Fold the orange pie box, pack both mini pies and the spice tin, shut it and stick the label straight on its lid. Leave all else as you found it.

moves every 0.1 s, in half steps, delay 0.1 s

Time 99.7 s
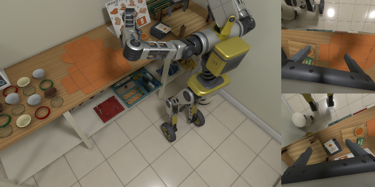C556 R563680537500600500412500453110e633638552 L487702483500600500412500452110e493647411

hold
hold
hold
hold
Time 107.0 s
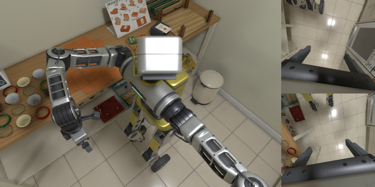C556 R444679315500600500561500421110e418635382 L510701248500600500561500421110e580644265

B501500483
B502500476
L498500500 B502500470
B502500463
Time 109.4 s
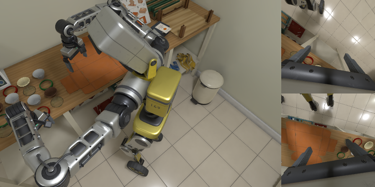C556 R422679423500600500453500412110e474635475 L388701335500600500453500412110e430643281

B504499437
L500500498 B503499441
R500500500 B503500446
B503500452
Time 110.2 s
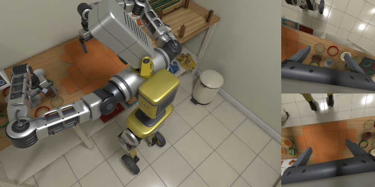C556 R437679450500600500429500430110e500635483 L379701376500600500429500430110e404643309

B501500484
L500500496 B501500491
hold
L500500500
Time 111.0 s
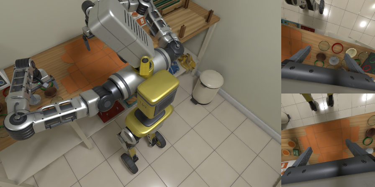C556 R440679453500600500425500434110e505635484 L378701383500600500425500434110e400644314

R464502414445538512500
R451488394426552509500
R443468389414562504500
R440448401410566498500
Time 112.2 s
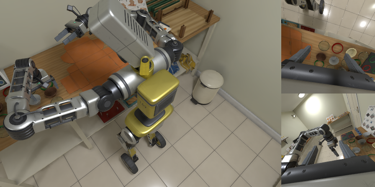C556 R401644426433506426436546562070e503660490 L378701383500600500425500434110e400644314

R438470587408548460500
R444490600410548460500
R447508608410548460500
R457528612408546460500
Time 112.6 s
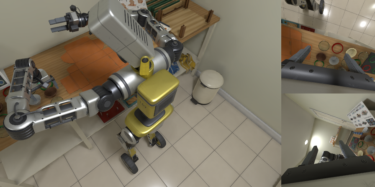C556 R389641445412489454471590534070e505659491 L378701383500600500425500434110e400644314

R467548615408546460500
R479570615410548460500
R489586610410548460500
R504604600410550460500e506488500
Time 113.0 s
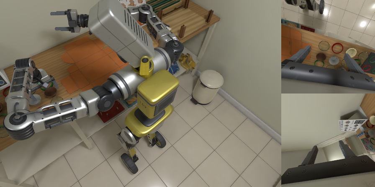C556 R383653470400499494501595469070e508653492 L378701383500600500425500434110e400644314

R518618589412554460500e504494500
R535632576414556458500
R551636560416556456500
R568642543420560455500
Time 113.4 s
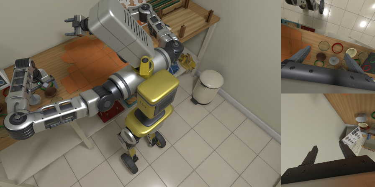C556 R389680489410536523499553415070e508652492 L378701383500600500425500434110e400644314

R583644526422562453500e504518504
R600638504426564449500e506518504
R617630487432566445500e504524504
R630614468437566439500e504528504
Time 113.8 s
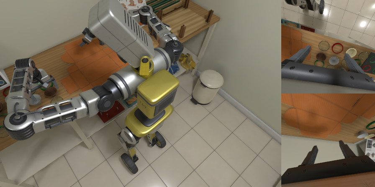C556 R409711493444579525464504407070e509656493 L378701383500600500425500434110e400644314

R634596456443562437500e500524502 L500500500500500500460
R618566455456552444500 L500500500500500500460
R592540462470538455500 L500500500500500500462
R553518476483520473500
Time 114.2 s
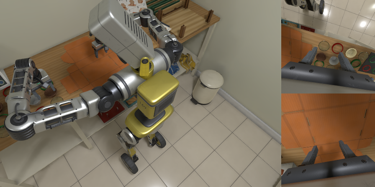C556 R436729484491599505427497432070e511661494 L378701383500600500425500434057e400645314

R520506491495508488500
R504500498498502496500
R498500500
hold
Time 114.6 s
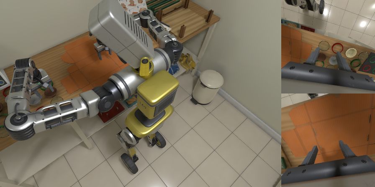C556 R441731482500600500422500437070e511663494 L378701383500600500425500434055e400644314

hold
hold
L498500498
L494500496502496500500
L488504493504492498500
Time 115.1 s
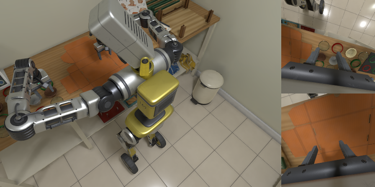C556 R441731482500600500423500437070e510663494 L378701383500600500425500433055e400645314

L484508489506490498500e502518490
L481510487508488496500e505522484
L477514487510484496500e505532482
L475522485510482494500e505538482
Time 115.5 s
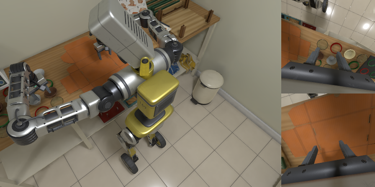C556 R441731482500600500423500437070e510663494 L373703380502600507433507426055e401651310

L473528487510480492500e503546486
L474532491512480493500e500556490
L478540497512482491500e498562494
L480546509513484489500e496564502
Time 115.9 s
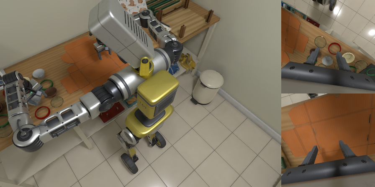C556 R441731482500600500423500437070e511663494 L368709378506599515444516419055e402659308

L483554519513484487500
L489554534513488487500e489570526
L496558546511492486500e489568534
L501556564511496486500e484564547
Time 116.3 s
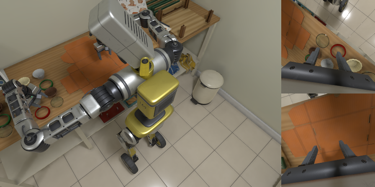C556 R441731482500600500423500437070e510663494 L365721384515596526455530416055e400675311

L507552578509500486500e481558559
L512544589506504490500e479548569
L518534599504508494500e477538579
L520524605502512496500e476526587
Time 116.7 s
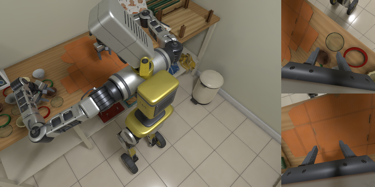C556 R441731482500600500423500437070e510662494 L368732402524592531457538418055e396688324

L521514607498514500500e478514593
L523504607496516506500e482502593
L526496603496516510500e486492591
L526490597495516512500e488482590
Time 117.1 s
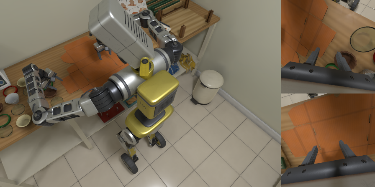C556 R441731482500600500423500437070e510663494 L374734428526593525446535424055e391691350

L524484589493518514500e492472586
L523478581493518516500e496468582
L521476573493516518500e501464576
L519476563493514518500e505466564
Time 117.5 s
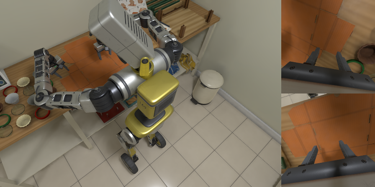C556 R441731482500600500423500437070e510663494 L378731445519597518434526430055e390686364

L514476553493512518500e508466556
L508476542493510518500e508466548
L507478534495510516500e506468538
L505482526497508512500e507478528
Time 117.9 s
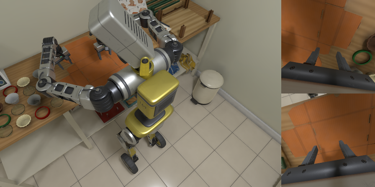C556 R441731482500600500423500437070e510663494 L381725456507599511425512435055e391678378

L501486518498504508500e505482520
L502490510500502506500
hold
L500500500500500500500
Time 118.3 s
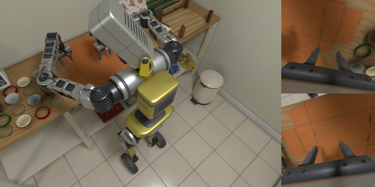C556 R441731482500600500423500437070e510663494 L382723459501599510422507437055e392674383

hold
hold
R502532500 L496534508
R502564500 L489568514
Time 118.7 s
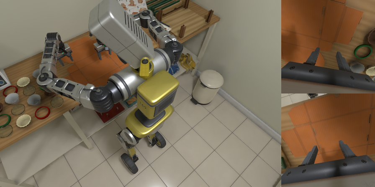C556 R441733482500600500423500437070e510664494 L381725460501599510422507437055e393675383

R500574500 L487588517
R500566500 L487588517
R500550500 L492572510
R500536500e496512496 L496548506
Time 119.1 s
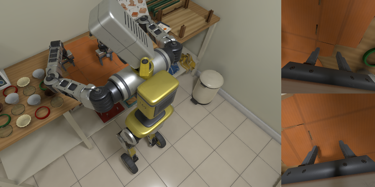C556 R441747482500600500423500437070e509671493 L379742463501600510422507437055e396681387

R500530500 L498522504
R500528500 L498506500
R500528500
hold
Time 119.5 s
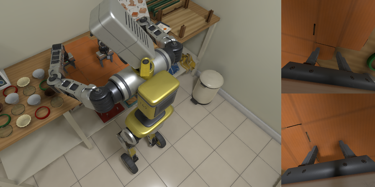C556 R441750482500600500423500437070e508673492 L379746463501599510422507437055e398684389

hold
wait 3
L496502504
L496504506
hold
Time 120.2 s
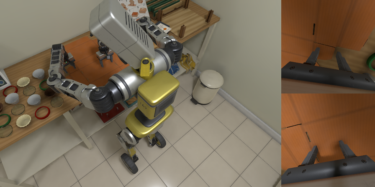C556 R441750482500600500423500437070e508673492 L379746463501599510422507437055e398684389

hold
hold
L496518504496500500500
L496532506494500500500
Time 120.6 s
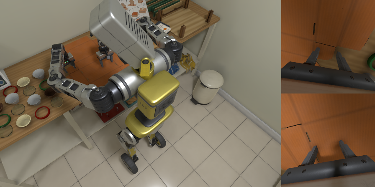C556 R441750482500600500423500437070e508673492 L378748464501600509422506437055e399684391

L504526508
L510510510
L513508515
L515504517
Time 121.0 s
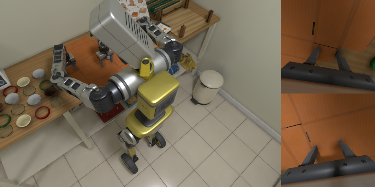C556 R441750482500600500423500437070e508673492 L379750465500600507423505437055e401685393

L511498513
L511490513
L513480515
L515474517
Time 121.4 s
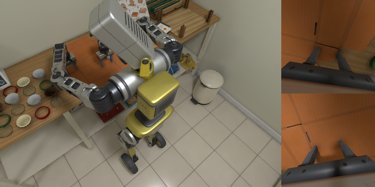C556 R441750482500600500423500437070e508673492 L380748465499600506423504437056e401685394

L517472517
L517476517
L506488506e494488496
L490504494
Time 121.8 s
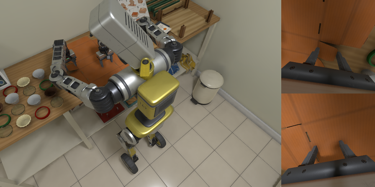C556 R441750482500600500422500437070e508673492 L381742466499600507423504437056e400682394

L483530487
L482550489
L494542500
L506520508
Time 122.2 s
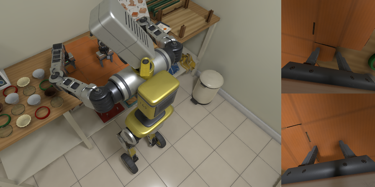C556 R441750482500600500422500437070e508673492 L378749464501600507422505437055e400684392

L511502515506500498500
L513494515510500494500
L513484515515502489500
L517476517519504485500
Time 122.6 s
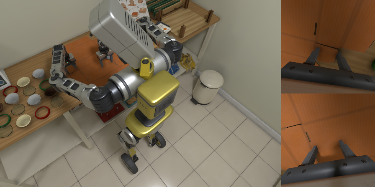C556 R441750482500600500422500437070e508673492 L380748465503599512423510437056e400685391

L521470519521504483500
L525468521523504483500
L531468525521504487500
L539472530518504489500
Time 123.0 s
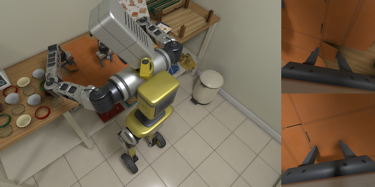C556 R441750482500600500422500437070e508673492 L381741466511596526424525441056e396685385

L543476534518504493500
L535478532516504497500
L539482536510502498500e502494508
L544490540
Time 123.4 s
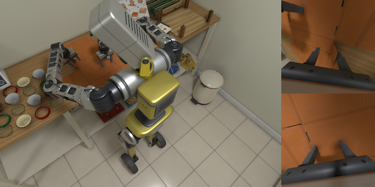C556 R441750482500600500422500437070e508673492 L390735473515592537423534446055e395686382

L544502540502500498500
L540514538502502496500
L537526534504502496500
L531538529504500496500
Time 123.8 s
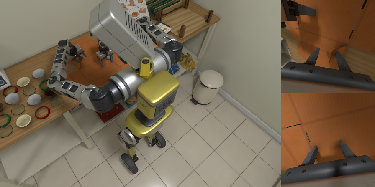C556 R441750482500600500422500437070e508673492 L400736481517591539423537448055e398686388

L521552521502500496500
L511556515502502496500
L504538506
L498512502500500500500
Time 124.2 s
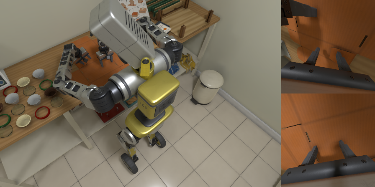C556 R441750482500600500422500437070e508673492 L404744484519589541424540449055e402691391

L490484496496498502500
L481454487494498504500
L467448479494498506500
L463464476494498508500e481472483
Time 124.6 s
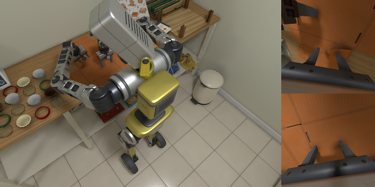C556 R441750482500600500422500437070e508673492 L401737481515591538423535447055e399687389

L475484485e486480489
L488498495498500502500
L496502500
hold
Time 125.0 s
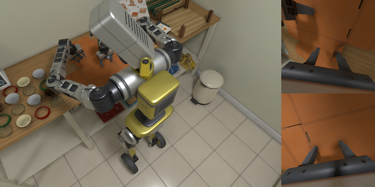C556 R441750482500600500422500437070e508673492 L398734479513592536422532446055e397684388

hold
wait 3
L498506504
hold
hold
